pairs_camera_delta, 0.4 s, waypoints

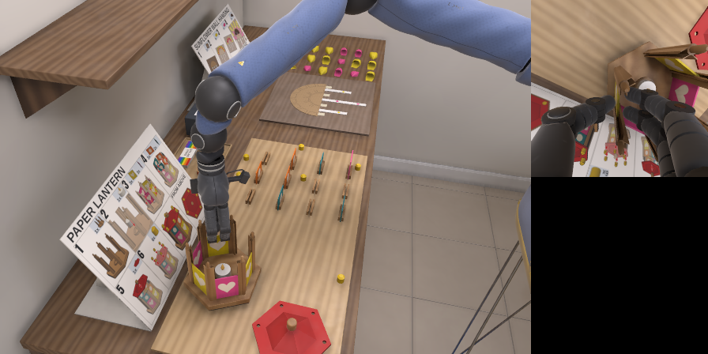R -119 129 1127, 0 83 56, 22 55 -81, 11, tips 0 -18 176, 15 16 178, -15 16 178. Base. Camera 1742, 1 -77 -64

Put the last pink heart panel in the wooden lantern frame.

position x=+6 y=-75 z=-57 rotation rx=+0.0 ry=+0.1 rz=-0.1 grip=+1 thumb thumb_x=+0 thumb_y=+0 thumb_z=+0 index index_x=+0 index_y=-1 index_z=+0 middle middle_x=+0 middle_y=-1 middle_z=+0 | base forward=+0 left=+1 turn_left=+0.0
